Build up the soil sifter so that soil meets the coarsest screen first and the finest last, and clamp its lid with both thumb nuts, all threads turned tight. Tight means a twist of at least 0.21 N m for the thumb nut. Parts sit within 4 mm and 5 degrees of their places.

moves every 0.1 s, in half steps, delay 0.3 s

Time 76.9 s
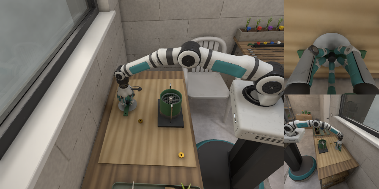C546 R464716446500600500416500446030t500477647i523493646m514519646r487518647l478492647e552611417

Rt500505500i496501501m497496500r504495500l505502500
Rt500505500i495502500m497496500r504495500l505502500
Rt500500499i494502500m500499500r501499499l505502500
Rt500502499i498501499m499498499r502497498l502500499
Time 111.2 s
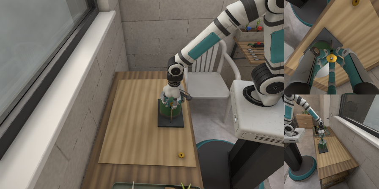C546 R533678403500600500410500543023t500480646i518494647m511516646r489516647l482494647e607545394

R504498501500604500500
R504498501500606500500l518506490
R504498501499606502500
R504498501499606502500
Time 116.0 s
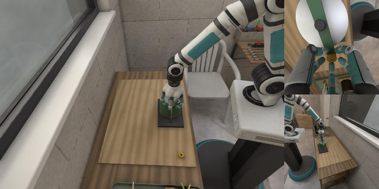C546 R533678403500600500546500411040t500472647i526491646m517523647r484523647l473491647e607545394

R504498501500424500500
R504498501500466500500
R501500503499492502500
hold
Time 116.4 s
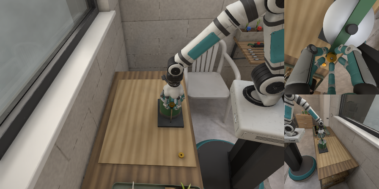C546 R534678403500600500593500463040t500472647i526491646m517523647r484523647l473491647e607545394

R504498501
Rt500501500r500499500l501500500
Rt500505500i497501500m497497500r502496500l504501500
Rt500506500i496502500m497496500r503496500l505502500
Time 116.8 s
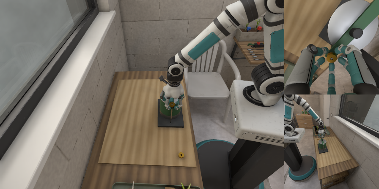C546 R533679403500600500594500466040t500472647i526491646m517523647r484523647l473491647e607545394

Rt500506500i496502500m497496500r503496500l506502500
Rt500506500i496501500m497496500r504496500l506502500
Rt500506500i495501500m497496500r504496500l506502500
Rt500501499i495501500m497495500r504495500l501500499
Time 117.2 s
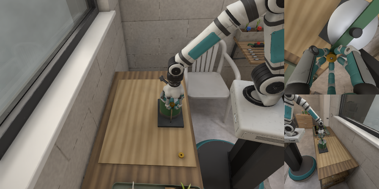C546 R534678403500600500594500466031t500478647i523493646m514520647r486519647l478493647e607545394

Ri495502500m499499500r500499499
Rt500507497i495502497m496495497r504494496l509503496
Rt500513495i490504494m493491494r508490493l515505493
Rt500513495i488504493m492489493r509488493l517506492
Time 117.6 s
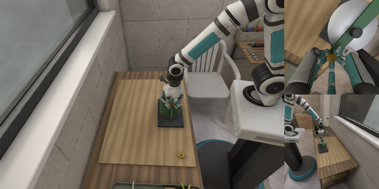C546 R534678403500600500594500466026t500479647i520493648m512517647r488516647l479493647e607545394

R504498501500528500500t500512494i487503493m492489492r509487492
R504498501500570500500t500513493i485503492m490487491r510486491l518505491
R503498503500596500500t500514493i485504491m489487491l519505490
R504498501500604500500t500515492i483505490m488486490r511484489l520505489
R504498501500606500500
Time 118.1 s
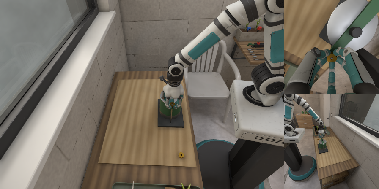C546 R533679403500600500587500452023t500481647i519494646m512516647r489516647l481495647e607545394

R504498501500606500500
R504498501498606499500i483504490
R504498501498606499500
R504498501500606500500
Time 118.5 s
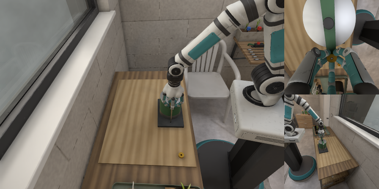C546 R533679403499600500528500404023t500481647i519494646m512516646r489516647l481494647e607545394

R502498501500606500500
R502498501500606500500
R502498501498606499500m487486490
R502498501498606499500
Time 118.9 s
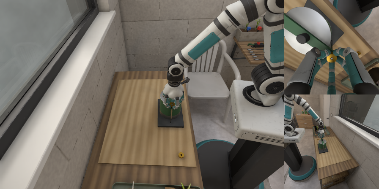C546 R533679403499600500451500413023t500481647i519494646m512516646r489516647l481494647e607545394

R502498501500606500500
R502498501500606500500
R502498501499606502500
R502498501499606502500
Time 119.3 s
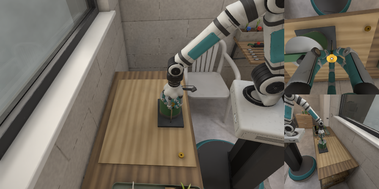C546 R534679403500600500403500474023t500481647i519494646m512516647r489516647l481494647e606545394

R502498501500606500500
R501498503500606500500
R501498503499606502500
R501498503499606502500i483503490m486487489r510484489l520504489
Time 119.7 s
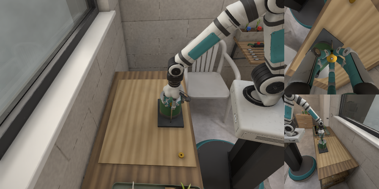C546 R534679403500600500414500551023t500481647i519494646m512516647r489516647l481494647e606545394

R501498503499606502500
R501498503500606500500
R501498503500606500500
R503498503499606502500
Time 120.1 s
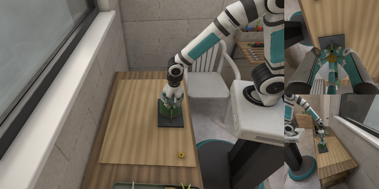C546 R533679403500600500477500597023t500481647i519494646m512516646r489516647l481494647e606545394

R503498503499606502500
R503498503500606500500
R504498501502606501500
R504498501502606501500
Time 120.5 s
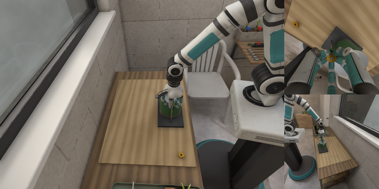C546 R533679403500600500554500584023t500481647i519494646m511516646r489515646l481494647e606545394

R504498501500592500500
R503498503500552500500
Ri483502491m487487490l520506489
R504498501500502500500
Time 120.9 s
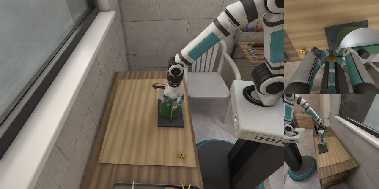C546 R533679403500600500598500522023t500481647i519494646m511516646r489515646l481494647e606545394

hold
Ri484501491m488487490r511485490l519506489
Rt500508496i490500495m493493495r506491495l512503494
R504496501t500502499i498500499m498498499r502498499l503501499
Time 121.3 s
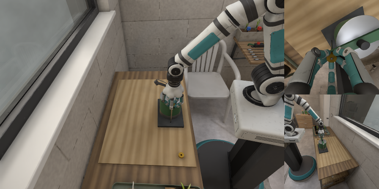C546 R533679403500600500600500507023t500481647i519494646m511516646r488515646l481494647e606545394

Rt500499500i501500500m500501500r499500500l500499500
Rl499500500
Rt500500499m500501499r500501499
Rt500500499i500500499r500501499l500500499
R501496503t500497499i503499499m502503499r498503499l497499499
R501492503t500492499i508497500m504506500r496506500l493498499
R502486501t500492500i508497501m505506501l493498500
R504474501t500495500i505498501m503504501l495499500
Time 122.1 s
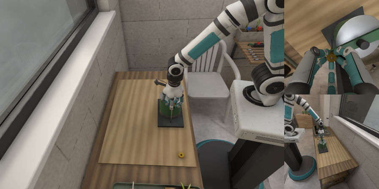C546 R534679403500600500600500507027t500478647i521494646m513518646r487517646l479493647e607545394

R504464495500492500500i501499500l498499500
R506460481500468500500
R508470463500444500500i499500500
R510496451500424500500
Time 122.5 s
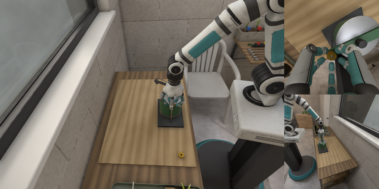C546 R533675403500600500600500508042t500471647i528491646m517524647r484523646l472491647e610544393

R510520444500414500500
R510534440500410500500
R510540440500408500500
R512544441498408499500
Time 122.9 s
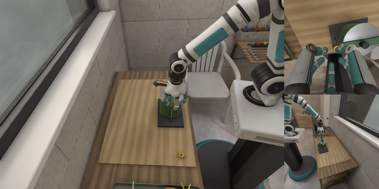C546 R535671394500600500586500552042t500471647i527491646m517524647r483523647l472491647e613543391

R511546443498410499500
R511546443498410499500
R512546441499408502500
R510548440499408502500
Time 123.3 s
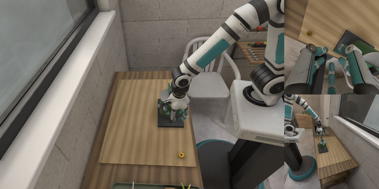C546 R537681381500600500533499594042t500471647i527491646m517524647r483523647l472491647e607545387

R510548440498408499500
R509550442498410499500
R511552443498410499500
R512554445500414500500
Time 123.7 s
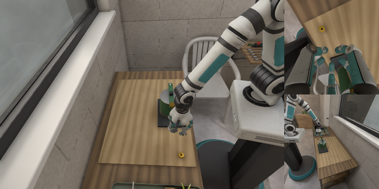C546 R539691367500600501465499594042t500471647i527491646m517524647r483523647l472491647e599549381

R510556453499426502500
R505556466497446501500
R505552480498466499500
R504538493
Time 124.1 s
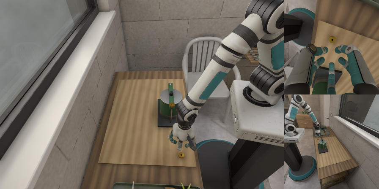C546 R541704355500600501415499552042t500471647i527491646m517524647r483523647l472491647e590555373

R503524499499496502500
R502510501
hold
hold
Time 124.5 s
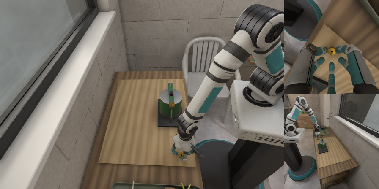C546 R541714351500600500406500533042t500471647i527491646m517524647r483523647l472491647e583560368

R501508503
R501518503
R502524501
R502524501
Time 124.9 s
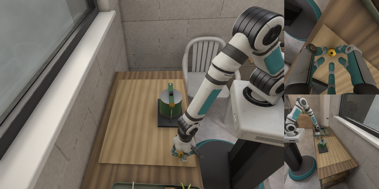C546 R541715350499600500405499532042t500471647i527491646m517524647r483523647l472491647e583561368

R502520501
R502512501
hold
hold
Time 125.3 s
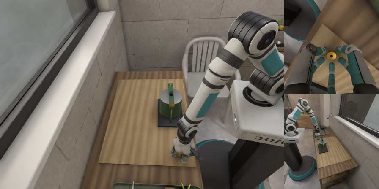C546 R541721351500600500405500533042t500471647i527491646m517524647r483523647l472491647e579565367

hold
Rt500503500i497501500m498497500r502497500l504501500
Rt500505500i496502500m497496500r503496500l505502500
Rt500505500i496502500m497496500r503496500l505502500
Rt500505500i496502500m497496500r503496500l505502500
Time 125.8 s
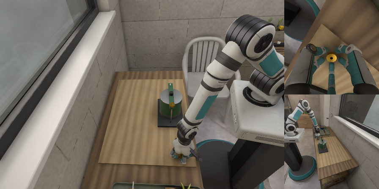C546 R541722350500600500405499533041t500471647i527491646m517523647r484523647l473491647e578565366

Rt500505500i495501500m497496500r503496500l505502500
Rt500505500i495501500m497496500r503496500l505502500
Rt500505500i495501500m497495500r503496500l506502500
Rt500500499i500500499m497495500r500500499l501500500
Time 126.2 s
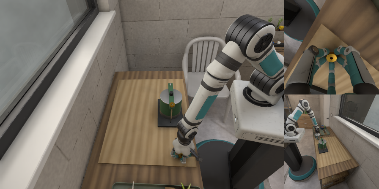C546 R541722350500600500405499533029t500478647i522493647m513518647r487518647l479493647e578565366

Rt500504498i495502498m497496498r503495497l506502497
Rt500509496i488504494m494491494r508489494l512504493
Rt500514493i482506490m490486489r511485490l518506489
Rt500514493i481506490m489485489r512484490l519506489
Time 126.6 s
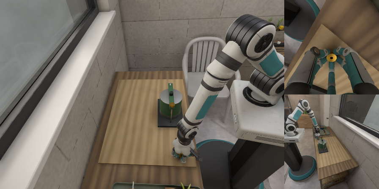C546 R541722350500600500405499533025t500479647i521493647m511516648r487517647l480494648e578565366

R501490503500496500500r512485489l519505489
R501476503500488500500i482506490
R504458501500478500500
R504438501500466500500
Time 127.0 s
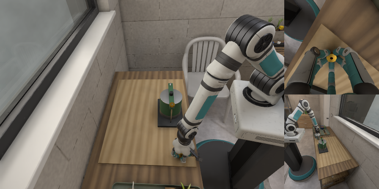C546 R541721351500600500405499531023t500480647i519493647m511515646r488516647l481495647e579565367

R504420501500456500500
R501406503500448500500
R502398507501442498500
R501398515501440498500r511485490l519503490
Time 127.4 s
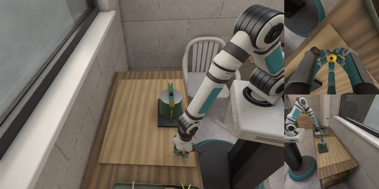C546 R541709351499600500400499508023t500480647i519493647m511515646r488516646l481495647e588557370

R500404532500440500500
R500412551500442500500
R500426570501442498500
R498444586501440498500
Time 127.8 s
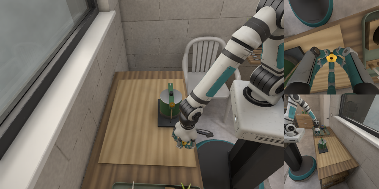C546 R541687354499600500407499464023t500480647i519493647m511515646r488515646l482494647e604547378

R497462594500440500500
R497476601502440501500
R496484604502440501500
R498486605502440501500m488486489r512486490
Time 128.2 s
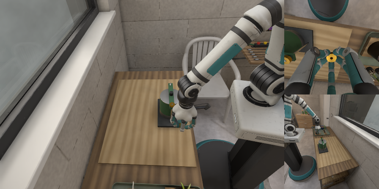C546 R541674371500600499432499427023t500480647i519493647m511515646r488515646l482494647e615543387

R498486605502440501500
R496488604502440501500
R496488604502440501500
R498488605503440499500
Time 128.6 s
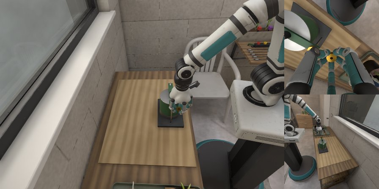C546 R540671394500600499471499404023t500480647i519493647m511515646r488515646l481494647e618542391

R498488605503442499500
R496488606502442501500
R496490604502440501500
R496492604502440501500
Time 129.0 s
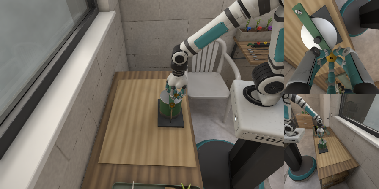C546 R538668416500600499515499401023t500480647i519493647m511515646r488515646l481494647e616543395

R499496597502446501500
R499504582502452501500
R501514559502460501500
R500524536502470501500
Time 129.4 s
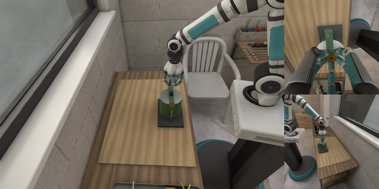C546 R537666438500600500555500416023t500480647i519493647m511515646r488515646l481494647e612545402

R501526517500480500500m489486490r513487491
R501520504
R502510501
R504504499502500501500
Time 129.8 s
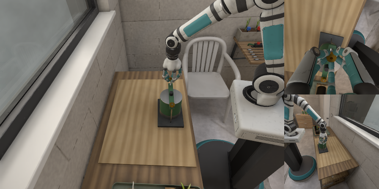C546 R537671447500600499573500432023t500480647i519493647m511515646r488515646l481494647e607547407

hold
hold
hold
hold
